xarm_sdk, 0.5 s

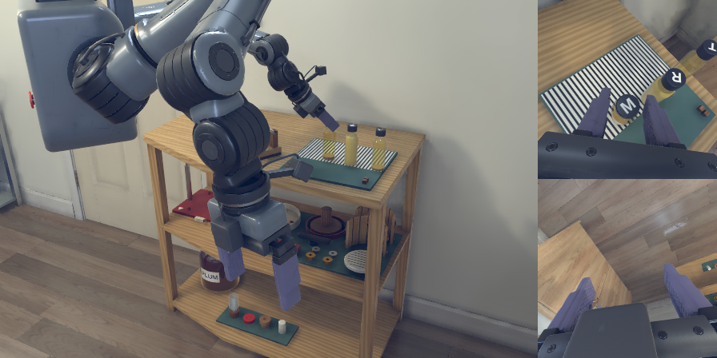R 151 -621 233, 13 -4 -99, -37 92 -9, 94. L 677 140 124, 68 -9 -73, -13 -99 0, 44. Base. Camera -54 -1152 659, 34 83 -44, 92 -39 -2
right.set_servo_cartesian([150.7, -621.4, 232.6, -175.0, 6.2, -157.5])
right.set_gripper_position(850)
left.set_servo_cartesian([676.8, 139.9, 123.7, -179.8, -43.2, -7.9])
left.set_gripper_position(397)
base.move(0.0, 0.0, 0.0)

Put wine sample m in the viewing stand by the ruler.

left.set_servo_cartesian([676.6, 139.3, 124.5, -179.8, -43.2, -7.4])
left.set_gripper_position(4)
base.move(0.0, 0.1, 0.0)
